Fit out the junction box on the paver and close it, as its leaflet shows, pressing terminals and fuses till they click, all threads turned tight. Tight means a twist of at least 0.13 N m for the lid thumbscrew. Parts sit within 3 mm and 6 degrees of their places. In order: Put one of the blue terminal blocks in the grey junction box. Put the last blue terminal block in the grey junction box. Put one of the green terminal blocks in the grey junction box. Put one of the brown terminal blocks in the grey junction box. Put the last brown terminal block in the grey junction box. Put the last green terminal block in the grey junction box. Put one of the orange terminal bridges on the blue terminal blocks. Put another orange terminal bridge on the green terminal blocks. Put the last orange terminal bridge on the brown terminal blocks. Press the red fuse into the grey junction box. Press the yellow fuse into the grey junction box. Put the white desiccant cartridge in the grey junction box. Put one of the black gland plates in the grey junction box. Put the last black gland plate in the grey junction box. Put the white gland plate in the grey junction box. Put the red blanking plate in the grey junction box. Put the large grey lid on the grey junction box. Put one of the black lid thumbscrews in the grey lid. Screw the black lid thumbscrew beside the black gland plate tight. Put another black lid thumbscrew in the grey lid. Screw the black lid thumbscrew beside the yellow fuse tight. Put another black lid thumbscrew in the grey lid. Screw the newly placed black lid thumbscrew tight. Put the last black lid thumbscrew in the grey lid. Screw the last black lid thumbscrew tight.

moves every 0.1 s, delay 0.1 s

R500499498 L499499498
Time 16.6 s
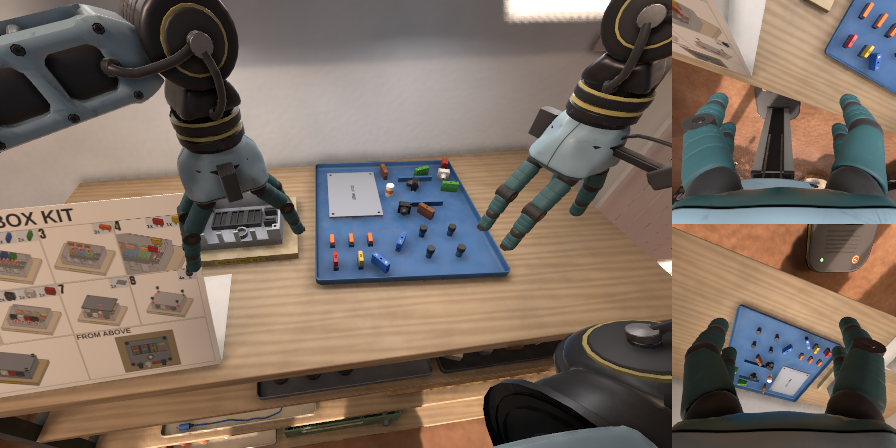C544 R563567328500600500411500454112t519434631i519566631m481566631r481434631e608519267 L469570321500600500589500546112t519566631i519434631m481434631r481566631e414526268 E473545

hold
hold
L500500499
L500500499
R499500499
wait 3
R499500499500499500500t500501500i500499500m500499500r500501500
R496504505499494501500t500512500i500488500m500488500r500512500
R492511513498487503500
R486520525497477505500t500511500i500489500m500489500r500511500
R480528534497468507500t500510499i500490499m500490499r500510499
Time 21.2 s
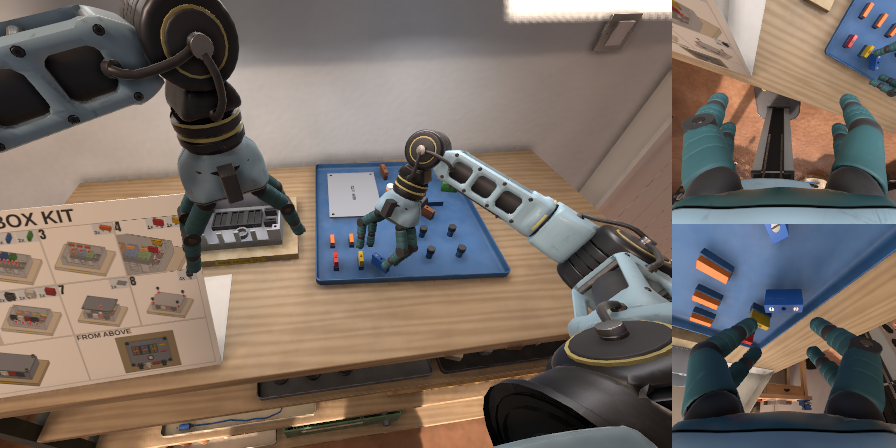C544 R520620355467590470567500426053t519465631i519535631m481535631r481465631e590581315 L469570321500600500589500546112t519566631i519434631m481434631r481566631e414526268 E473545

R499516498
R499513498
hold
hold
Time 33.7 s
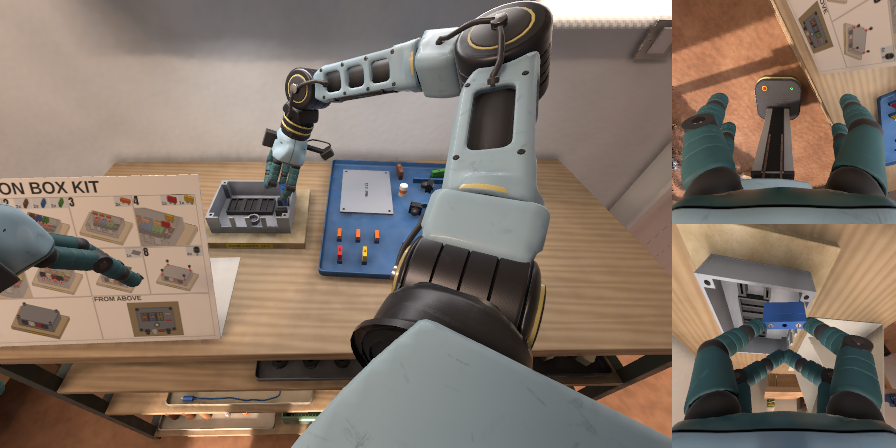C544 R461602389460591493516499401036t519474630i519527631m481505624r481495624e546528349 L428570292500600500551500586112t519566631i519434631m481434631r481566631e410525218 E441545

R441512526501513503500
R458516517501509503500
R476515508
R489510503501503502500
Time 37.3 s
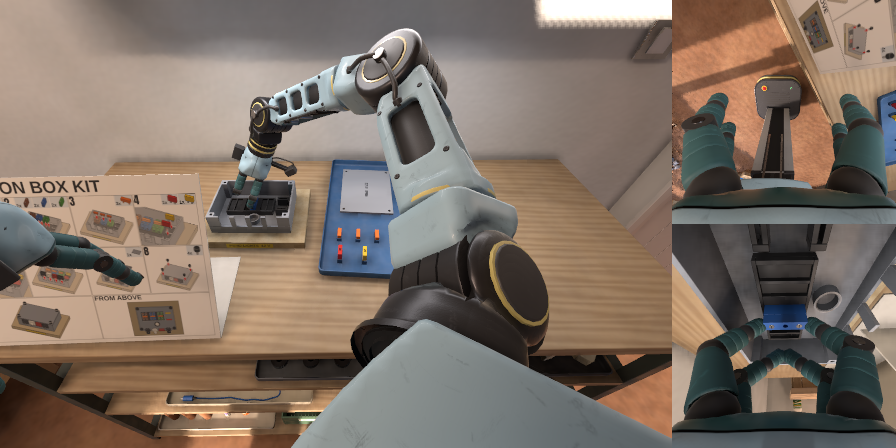C544 R442617399457590498501498400039t518474630i519529631m481506625r481494625e519536355 L429569293500600500551500586112t519566631i519434631m481434631r481566631e411526219 E441545

Rt500490501i500507500m500518504r500482504
Rm500521505r500479505
Rt500498501i500502500m500519505r500481505
Ri500498500m500513503r500487503
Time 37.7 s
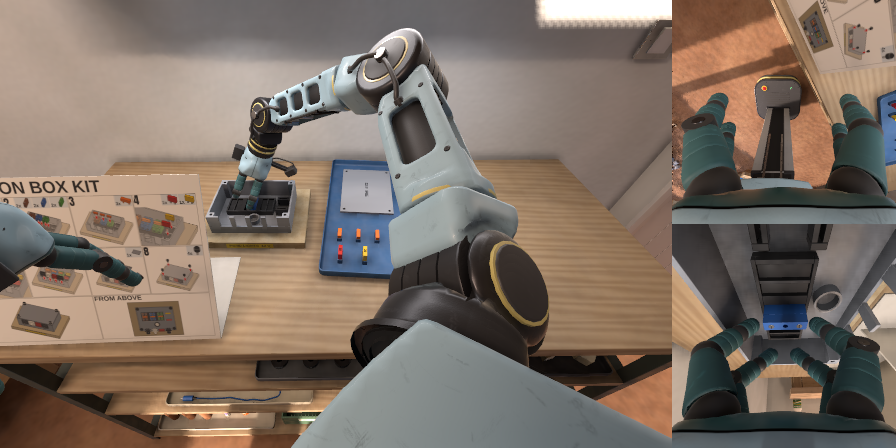C544 R442617399456590498501498400055t518465631i519536631m481522629r481478629e520536355 L429569292500600500551500586112t519566631i519434631m481434631r481566631e411525219 E441545

R501499498m500507501r500493501
R501498498
R501491498m500502500r500498500
R502483498501499500500t500498500i500501500m500504500r500496500
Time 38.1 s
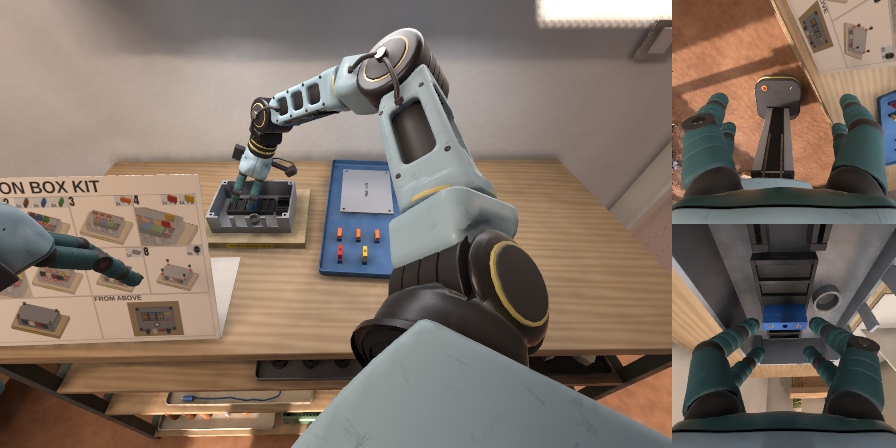C544 R442617399456590498501498400050t518467632i519534631m481531631r481469631e520536355 L429569292500600500551500586112t519566631i519434631m481434631r481566631e411525219 E441545

R508475495502495499500
R517472491505488497500
R532476485508478494500
R544483480511469491500
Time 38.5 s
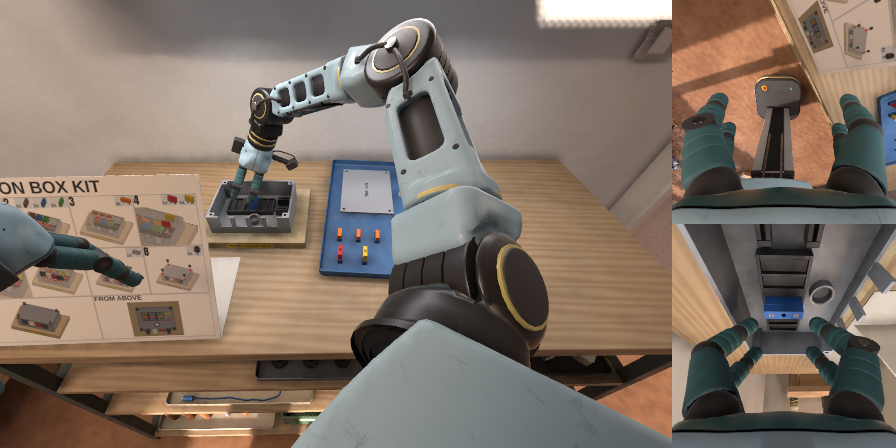C544 R444611398457590498505500400053t518465632i519534631m481534631r481466631e523532354 L429569292500600500551500586112t519566631i519434631m481434631r481566631e411525219 E441545

R554491477512461489500
R559497475512458488500
R561500475510456488500e546510494
R562501475509455488500e546513492
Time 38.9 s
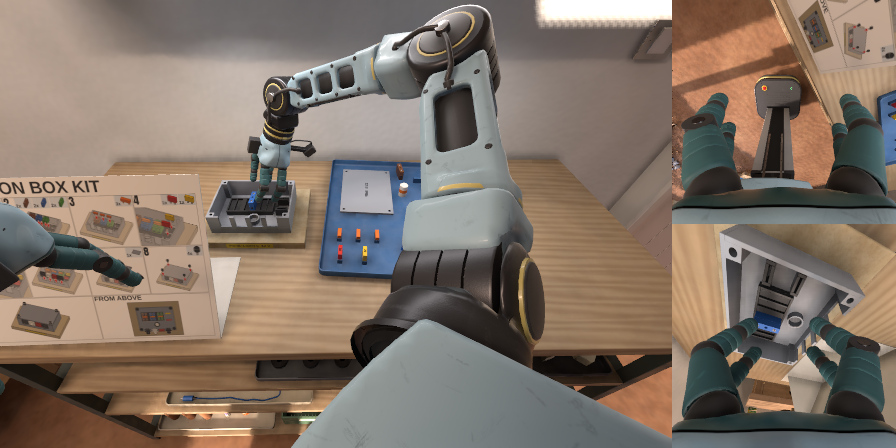C544 R458607393467594496539510409053t518465632i519534631m481535631r481465631e536530353 L429569293500600500551500586112t519566631i519434631m481434631r481566631e411525219 E441545

R563502475507454489500e543512490
R563502475506453489500e536500486
R564502475504453489500
R566501476503453490500
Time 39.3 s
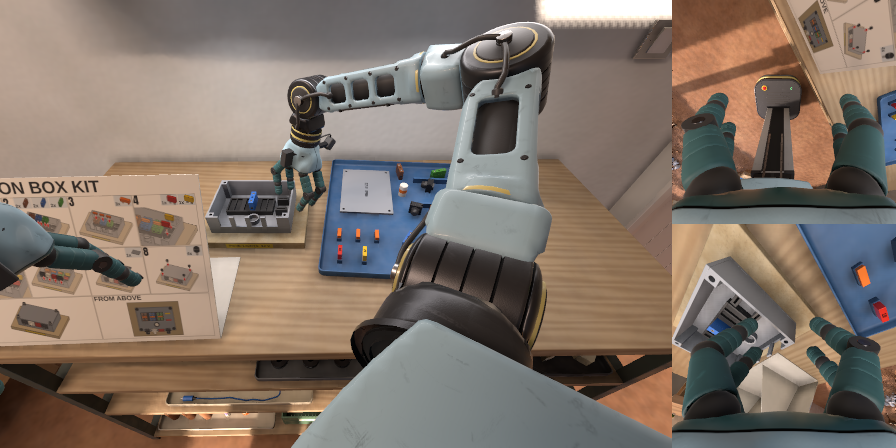C544 R477608386480598493578511438053t518465632i519534631m481535631r481465631e550532349 L429569292500600500551500586112t519566631i519434631m481434631r481566631e410526219 E441545

R567500478501453490500
R568500479500454490500
R568499480498454491500
R568499481496454491500
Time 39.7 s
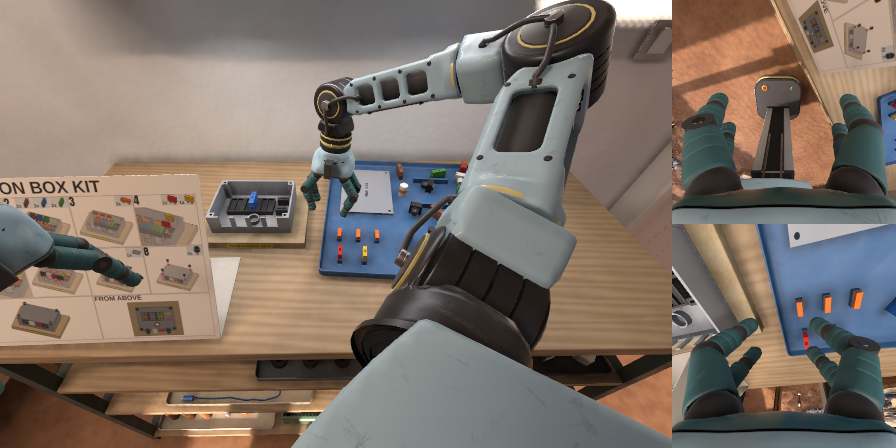C544 R497609380494599490598504483053t518465632i519534631m481535631r481465631e558526343 L428569293500600500551500586112t519566631i519434631m481434631r481566631e410526219 E441545

R568498482494453492500
R567498483493453492500
R567500484492454492500
R565503485490454493500
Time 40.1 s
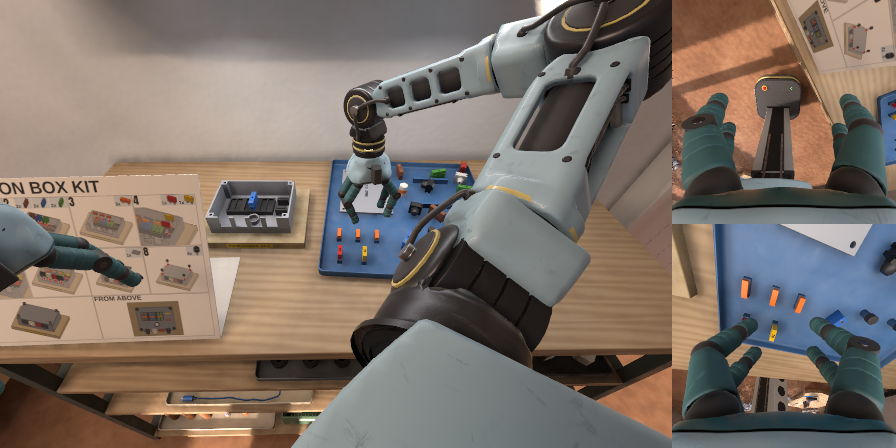C544 R518608375508599486595497531053t518465632i519534631m481535631r481465631e563520335 L428569293500600500551500586112t519566631i519434631m481434631r481566631e410526219 E441545

R561511487489456493500
R554518489488458494500
R540522492489466495500
R525522496492475496500
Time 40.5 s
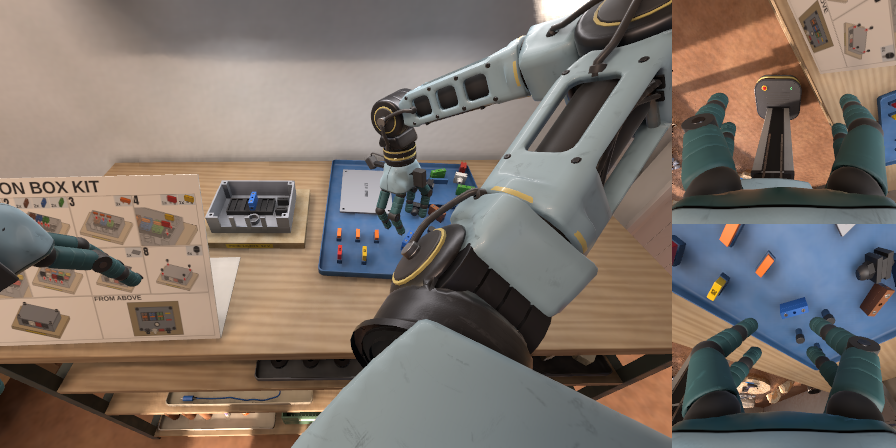C544 R537611371522596483570496571053t518465632i519534631m481535631r481465631e567518330 L428569293500600500551500586112t519566631i519434631m481434631r481566631e410526219 E441545

R513517498495485497500
R506512498
R503506498
hold
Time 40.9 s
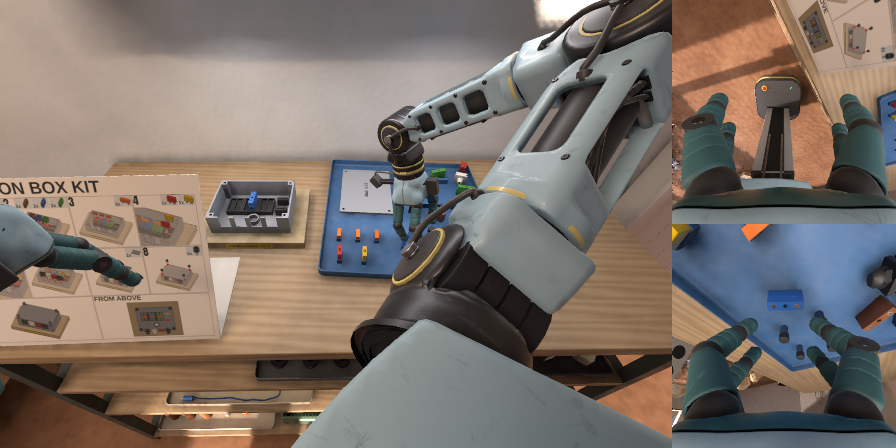C544 R543617371529594482553500585053t518465632i519534631m481535631r481465631e566520332 L428570293500600500551500586112t519566631i519434631m481434631r481566631e410526219 E441545

hold
hold
R500505500
R500511501
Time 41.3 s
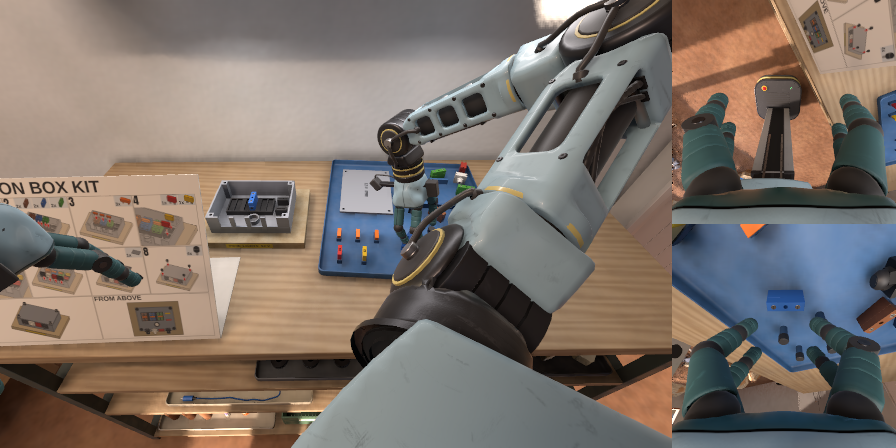C544 R543618370529594482553500585053t518465632i519534631m481535631r481465631e566520333 L428569293500600500551500586112t519566631i519434631m481434631r481566631e410526219 E441545

R500516500
R500517500
R500516499
R500512499
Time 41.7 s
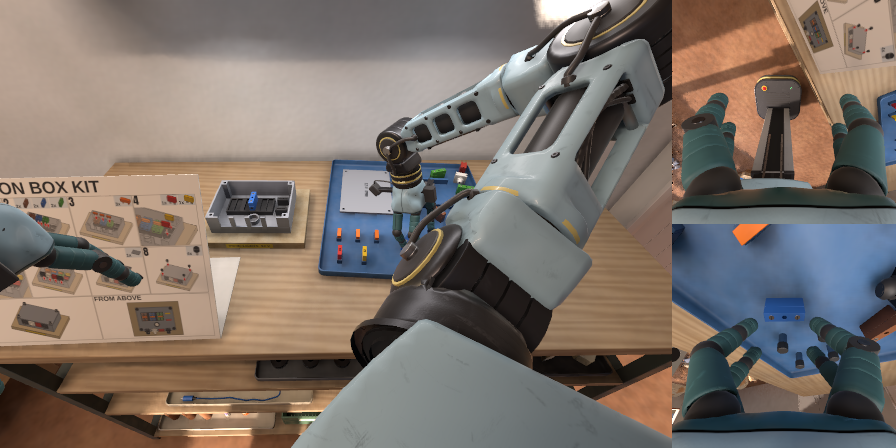C544 R543623371529594482553500585053t518465632i519534631m481535631r481465631e565522335 L428569293500600500551500586112t519566631i519434631m481434631r481566631e410526219 E441545

R500508498500499500500
hold
hold
Rt500506500i500495500m500494500r500506500
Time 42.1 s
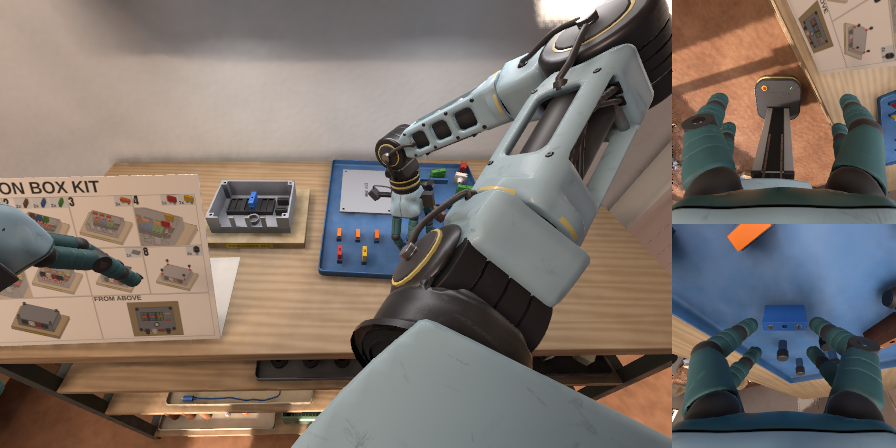C544 R543625371529594482552500585053t518465632i519534631m481535631r481465631e565524336 L428569293500600500551500586112t519566631i519434631m481434631r481566631e410526219 E441545

Rt500510500m500490500r500510500
Rt500505499m500495500r500506500
Rt500506500i500494500m500495500r500505500
Rt500502500i500498500m500499500r500501500
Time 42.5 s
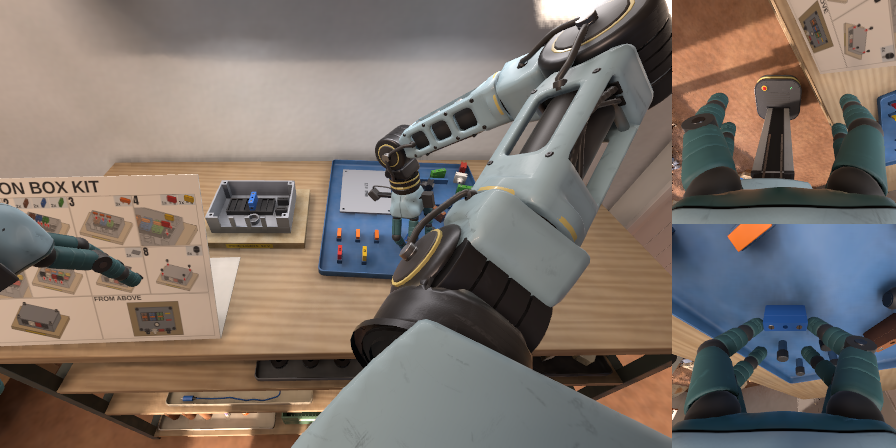C544 R543625371529594482552500585043t518472631i519531631m481528631r481472631e565524336 L428569293500600500551500586112t519566631i519434631m481434631r481566631e410526219 E441545

Rt500514496i500481495m500482495r500518495
Rt500524491i500465486m500466486r500534486
Rt501528488i500458480m500462481r500538481
Rt501522492i500465485m500480490r500520490
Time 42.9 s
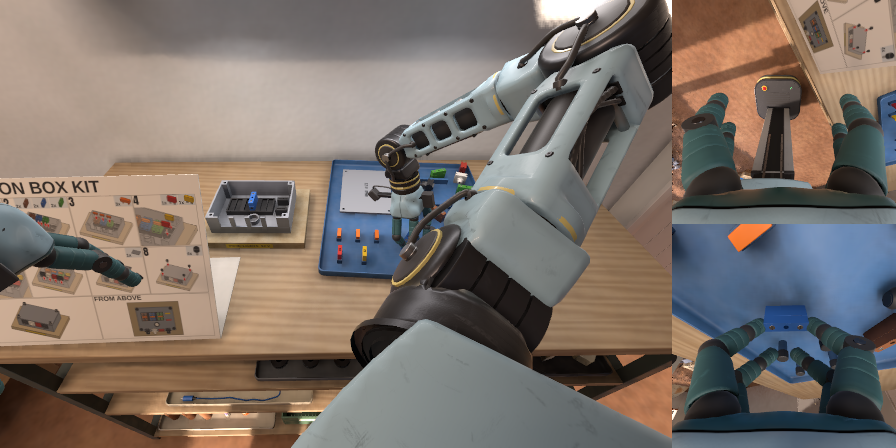C544 R543625371529594482552500585037t518476630i519529631m481505624r481495624e565524336 L428569293500600500551500586112t519566631i519434631m481434631r481566631e410526219 E441545

Rt500515496i500473491m500498500r500501500
Rt500510498i500480494m500505503r500495503
Rt500507499i500485496m500509504r500491504
Rt500505499i500489497m500511504r500489504
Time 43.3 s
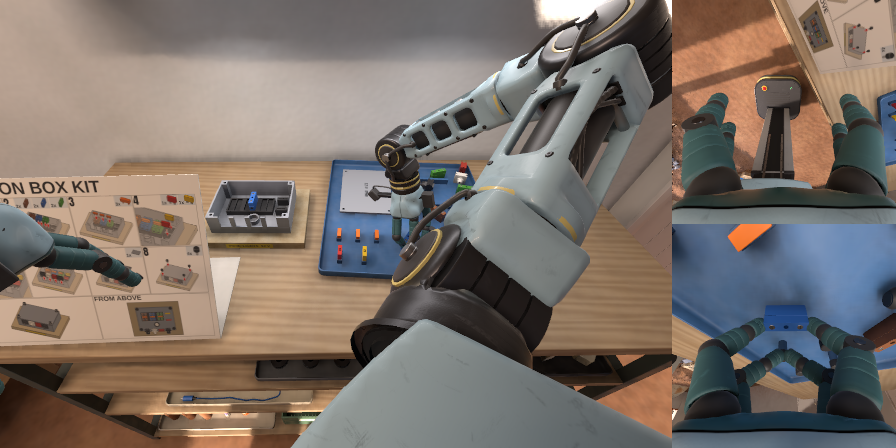C544 R543625371529594482552500585038t519475631i519529631m481508626r481492626e565524336 L428569293500600500551500586112t519566631i519434631m481434631r481566631e410526219 E441545

Rt500504499i500492498m500512503r500488503
Rt500503500i500494499m500510503r500490503
R501498499t500506499i500490498m500503501r500497501
R501491499t500517495i500474492m500485494r500516494
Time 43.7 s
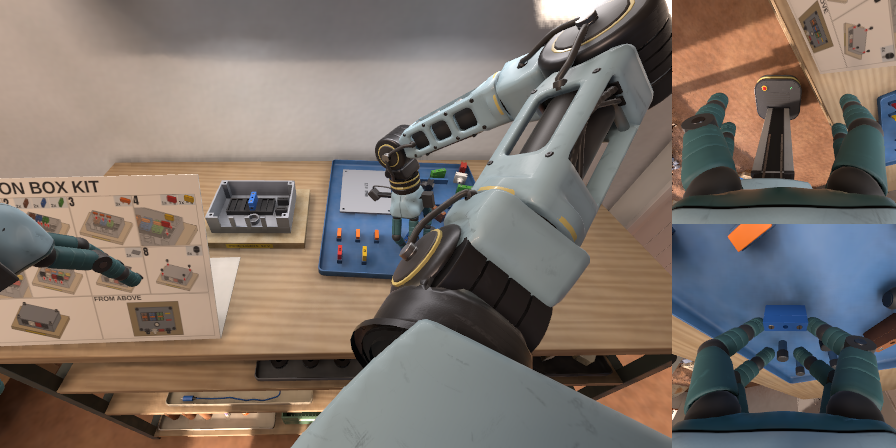C544 R543625371529594482552500585040t519473631i519530631m481520630r481480630e565524336 L428569293500600500551500586112t519566631i519434631m481434631r481566631e410526219 E441545

R500482499t500528488i500458480m500467482r500533482
R496469500501503501500t500534483i500451471m500462475r500538475
R491459500502507501500t500532484m500474482r500525482
R478454502506518502500t500534483i500448468m500475482r500525482
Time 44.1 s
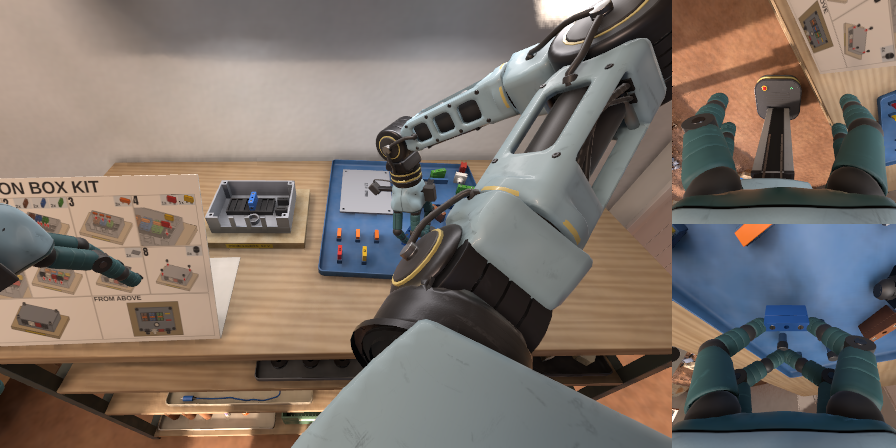C544 R543620371529594482553500585037t519476630i519529631m481505624r481495624e565522334 L428569293500600500551500586112t519566631i519434631m481434631r481566631e410526219 E441545

R466456503509529502500
R452464506512539503500
R442473508512544504500
R436483510511546504500
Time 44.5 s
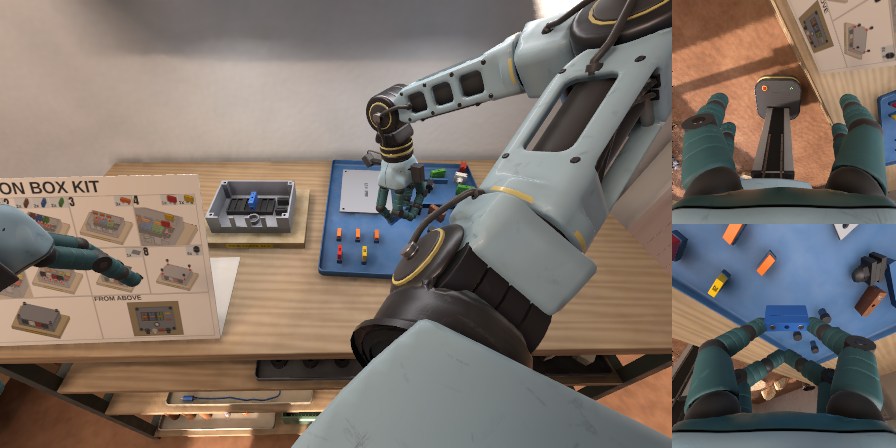C544 R532607373522596484575494566036t519477630i519529631m481505624r481495624e565518331 L428569293500600500551500586112t519566631i519434631m481434631r481566631e410526219 E441545

R432490511510547505500
R431495512509547506500
R430498513508548506500
R429499514507548507500
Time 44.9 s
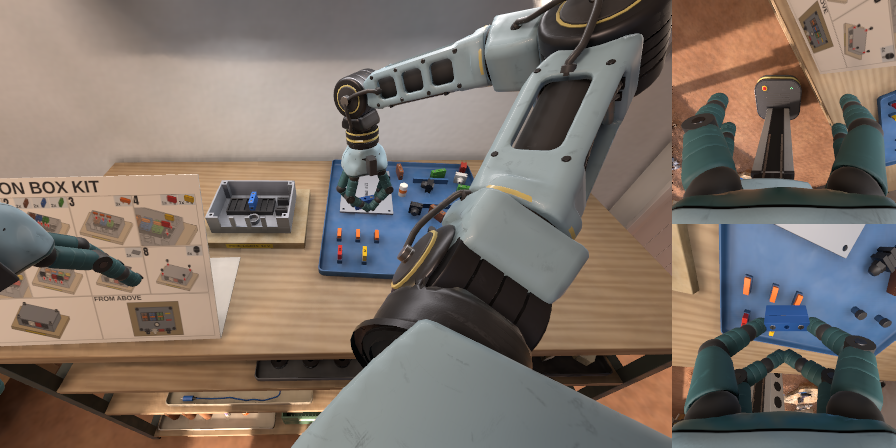C544 R511604376510599487597493522036t519477630i519529631m481505624r481495624e561520337 L428569293500600500551500586112t519566631i519434631m481434631r481566631e410526219 E441545

R429500515505548508500
R429500517504548508500e471522527
R430500518502549509500e466517524
R431499519501549509500e460508520
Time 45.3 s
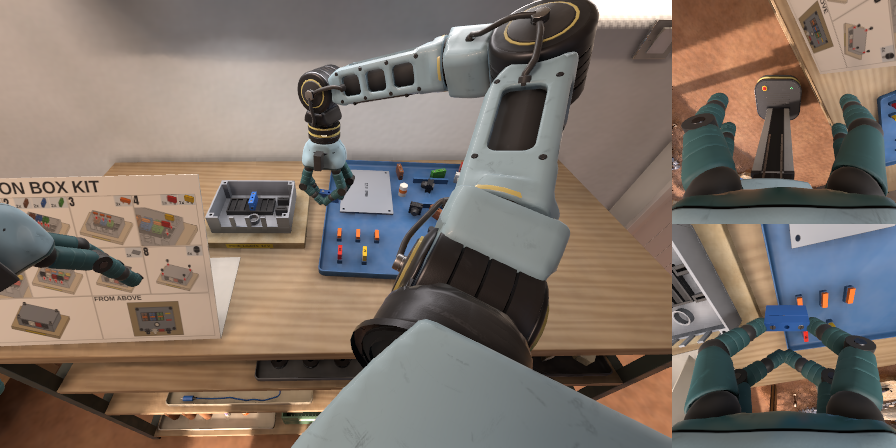C544 R489604381498600491596499472036t519477630i519529631m481505624r481495624e553526345 L428569293500600500551500586112t519566631i519434631m481434631r481566631e410526219 E441545

R431499520500549510500t499534484i501448468e454500516
R432498520498548510500i501448468
R431499521497548511500i501448468
R432499521495547511500i501448468
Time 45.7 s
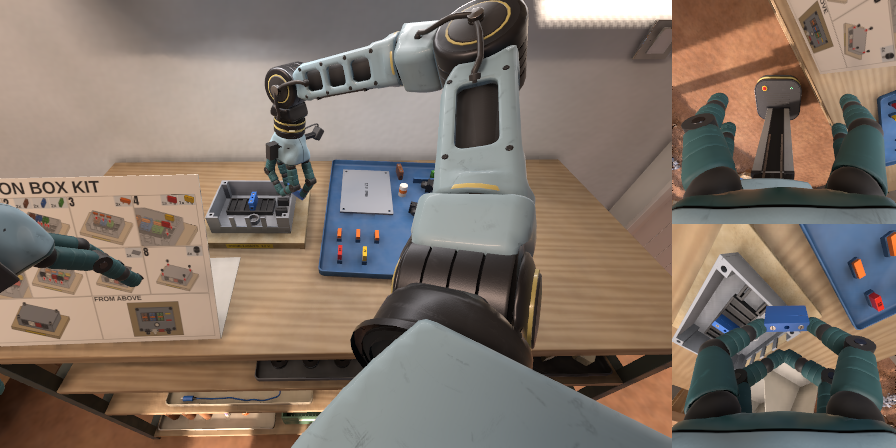C544 R466604389485599494565506424036t518477630i519529631m481505624r481495624e536526351 L429570292500600500551500586112t519566631i519434631m481434631r481566631e410526219 E441545

R433500521494547512500i501448468
R436502521493546512500i501448468
R441506520493543512500i501448468
R455512516494534510500i501448468
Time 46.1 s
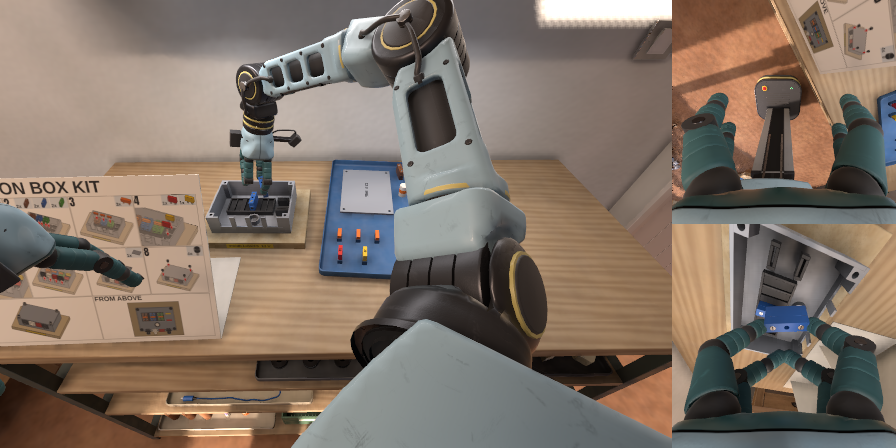C544 R448604395474596497527504404036t518477630i519529631m481505624r481495624e523526352 L429570292500600500551500586112t519566631i519434631m481434631r481566631e411526219 E441545

R470516511495524507500
R484515506497514505500
R493511502
hold
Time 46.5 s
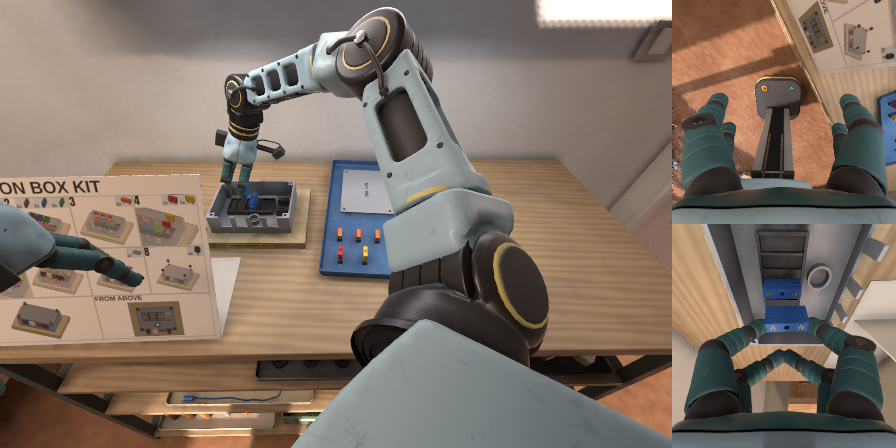C544 R438608398467594499502500400036t518477630i519529631m481505624r481495624e513530352 L429570292500600500551500586112t519566631i519434631m481434631r481566631e411525219 E441545

R500502499
hold
hold
hold
R501503501500501499500
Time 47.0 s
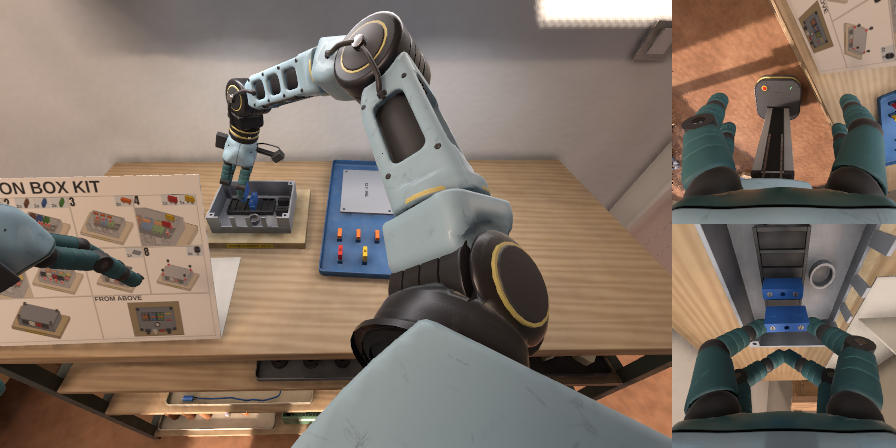C544 R438610399466594500500500400036t518477630i519529631m481505624r481495624e513531353 L429570292500600500551500586112t519566631i519434631m481434631r481566631e411525219 E441545

R500508502499501498500
R500512502
R500515501
R500515500
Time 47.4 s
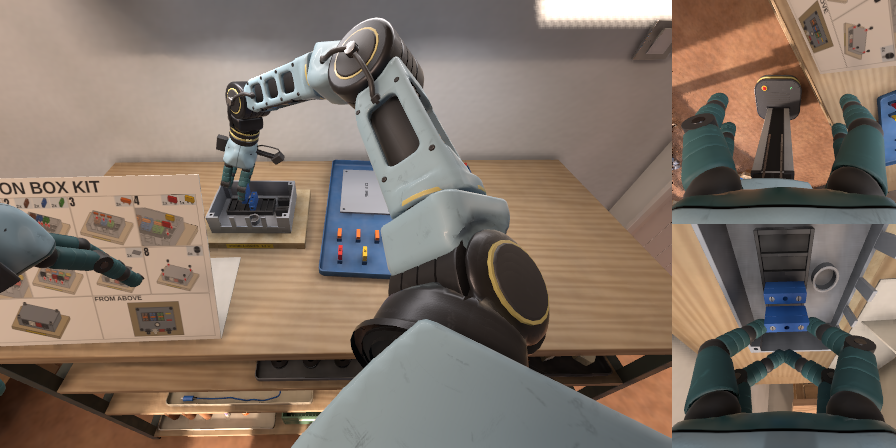C544 R437612399467594499499499400036t518477630i519529631m481505624r481495624e511533353 L429570292500600500551500586112t519566631i519434631m481434631r481566631e411525219 E441545

R500514499500500500500
R501512498
R501510498t501533485i501448468
hold
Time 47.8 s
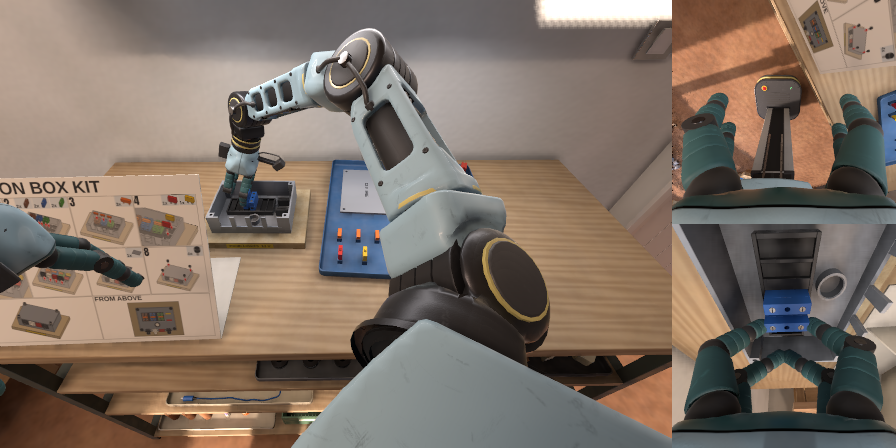C544 R437617400467595499499498400036t518477630i519529631m481505624r481495624e509535353 L429570292500600500551500586112t519566631i519434631m481434631r481566631e411525219 E441545

hold
hold
hold
R501503499
R501506499
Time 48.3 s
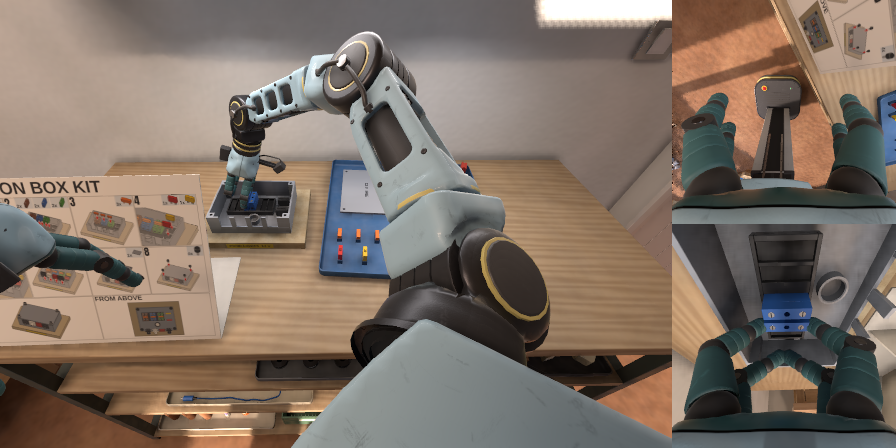C544 R437618400467595499499498400036t519476630i519529631m481505624r481495624e509536354 L429570293500600500551500586112t519566631i519434631m481434631r481566631e411526219 E441545

R500508499
R501510499
R501510499
hold
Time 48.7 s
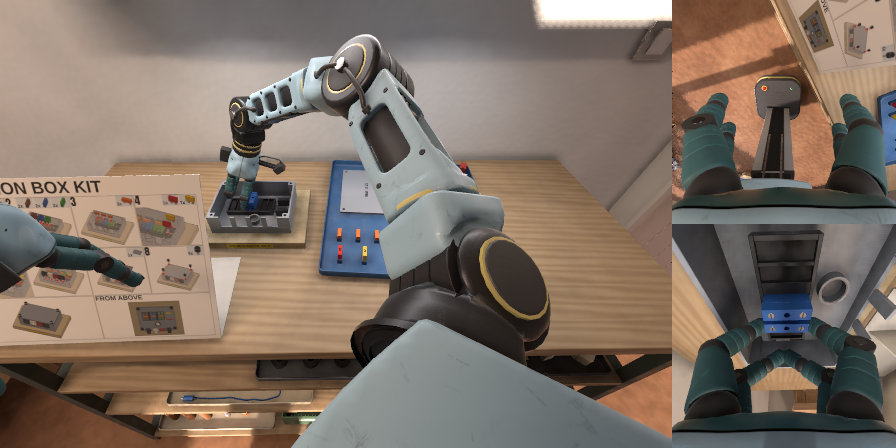C544 R437619400467594499499499400036t518476630i519529631m481505624r481495624e508537354 L429570293500600500551500586112t519566631i519434631m481434631r481566631e410526220 E441545

hold
Rt500535483i500448469
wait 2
R501503499
R501499499t500527488i500458480m500480487r500520487
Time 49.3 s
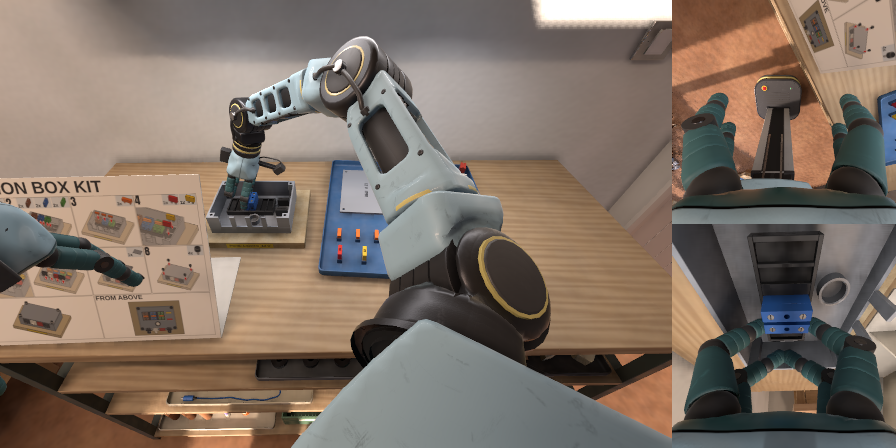C544 R437619400468595499499498400036t518477630i519529631m481505624r481495624e508537355 L428570293500600500551500586112t519566631i519434631m481434631r481566631e410526220 E441545

R501499499t500510497i500484496m500493496r500507496
Rt500499500i500501500m500501500r500499500
Rt500497500i500503500m500503500r500497500
Rt500495500i500504500m500504500r500496500
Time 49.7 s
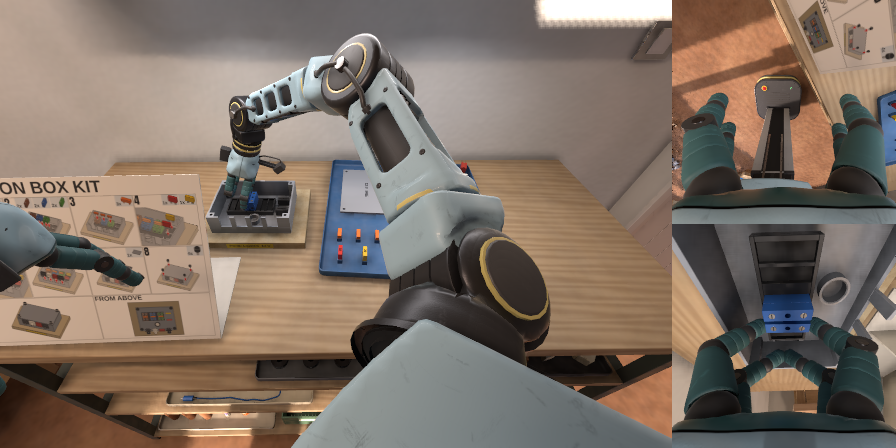C544 R437619400468595498499498400040t518476630i519532631m481507625r481494625e508536354 L429570293500600500551500586112t519566631i519434631m481434631r481566631e411526219 E441545

Rt500490501i500507500m500518504r500482504
Rt501491501m500520505r500480505
Rt501496501i500502500m500519505r500480505
Ri500496500m500513503r500487503
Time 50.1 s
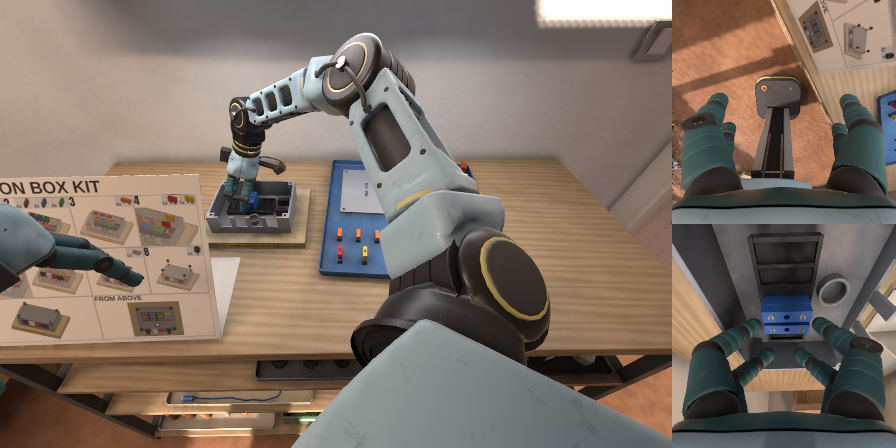C544 R437619399468595499499498400053t518468631i519538631m481522628r481478628e509536354 L429570293500600500551500586112t519566631i519434631m481434631r481566631e411526219 E441545

Rt500499500r500492502
R501498499
R501491499m500503501
R502483499t500495500i500501500m500504500r500496500
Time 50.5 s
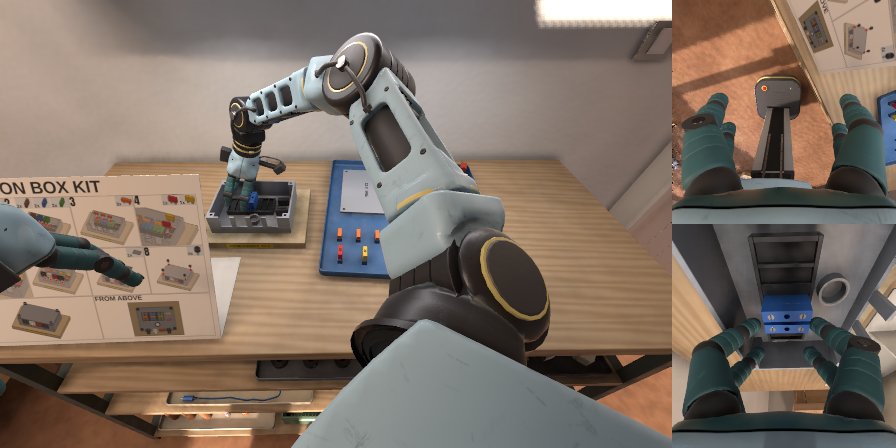C544 R437619400467595499499498400049t519468631i519534631m481531631r481469631e509536354 L429570293500600500551500586112t519566631i519434631m481434631r481566631e411526219 E441545

R508474500499502500500t500494500m500504500
R518470501499506499500t500497500m500503500r500497500
R538473505498513497500t500500501
R558480509498520495500t500501500
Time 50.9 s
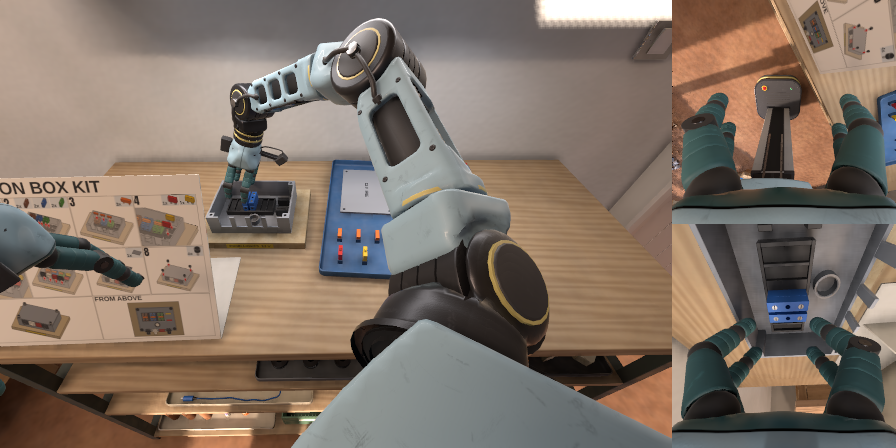C544 R440612400468595499496498400055t519463631i519535631m481535631r481466631e512533353 L429570292500600500551500586112t519566631i519434631m481434631r481566631e411525219 E441545

R574489511497525494500t500501500
R582495512497528494500
R586499512497529494500e551490493
R587500512498529494500
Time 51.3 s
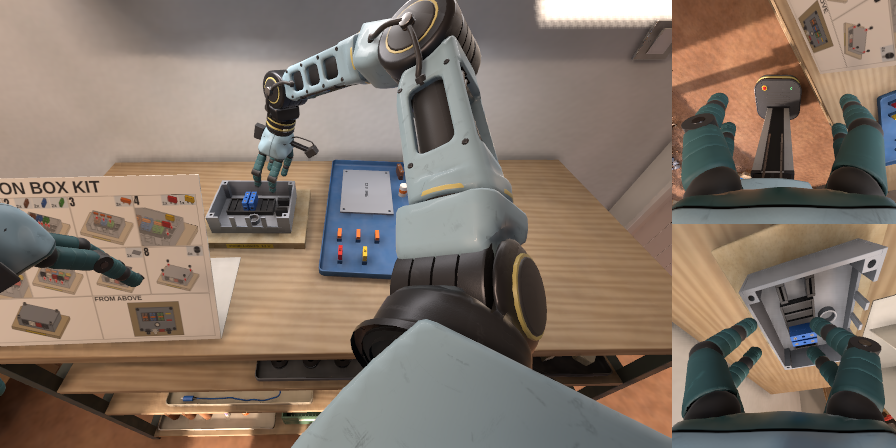C544 R462608405473596505471496404054t519465631i519535631m481535631r481465631e525526352 L429570292500600500551500586112t519566631i519434631m481434631r481566631e411526219 E441545

R587501511498529494500
R588501511499530495500
R589501511499530495500
R589501512500531495500
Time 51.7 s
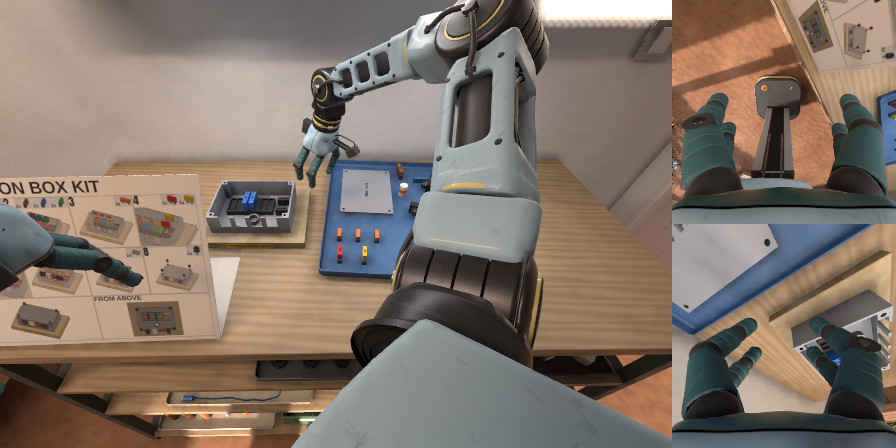C544 R488608409480597510443497418054t519465631i519535631m481535631r481465631e540523348 L429569292500600500551500586112t519566631i519434631m481434631r481566631e410526219 E441545

R590500512501531496500
R590500512501531496500
R591499512502530497500
R591499511502530497500
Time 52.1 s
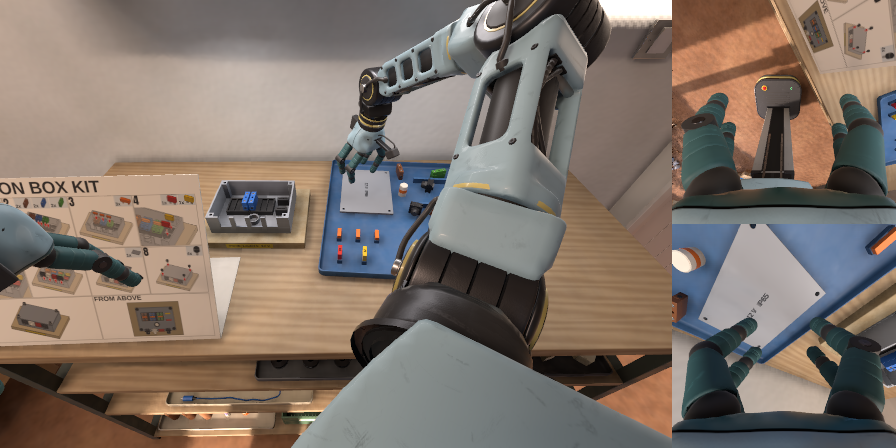C544 R518609414488598517418499443054t519465631i519535631m481535631r481465631e550518342 L428569292500600500551500586112t519566631i519434631m481434631r481566631e410526219 E441545

R592498511503530497500
R592498510504531498500
R592498510505531499500
R591498510506530499500
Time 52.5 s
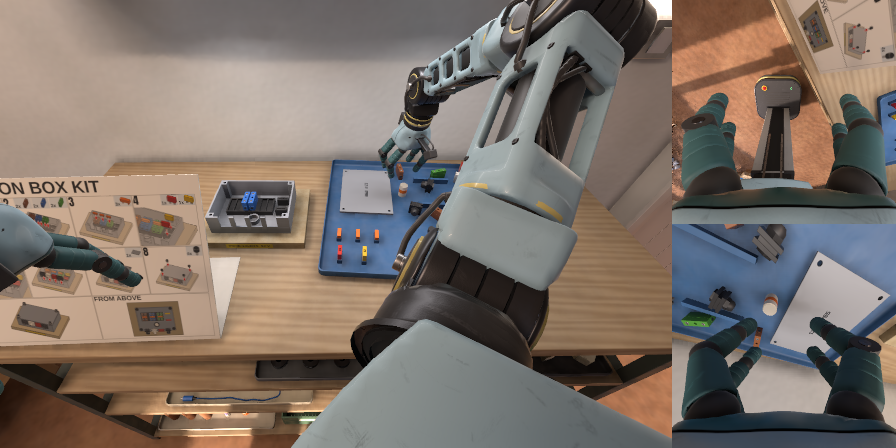C544 R542609418494597522405501468054t519465631i519535631m481535631r481465631e554517339 L428569293500600500551500586112t519566631i519434631m481434631r481566631e410526219 E441545

R592498510506530499500
R591500509506530500500
R587507508507529500500
R579515507507527500500
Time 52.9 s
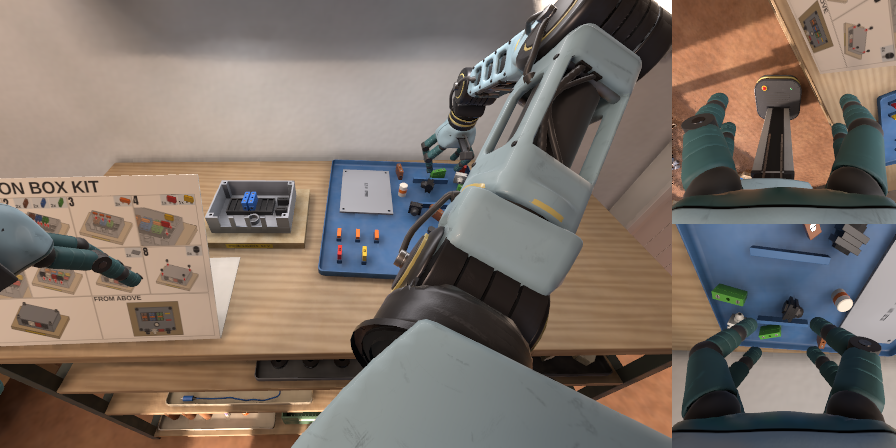C544 R569609422501596528400501499054t519465631i519535631m481535631r481465631e559520338 L428569293500600500551500586112t519566631i519434631m481434631r481566631e410526219 E441545

R560523504506522500500
R539525502505517500500
R521520500
R510513499502506499500
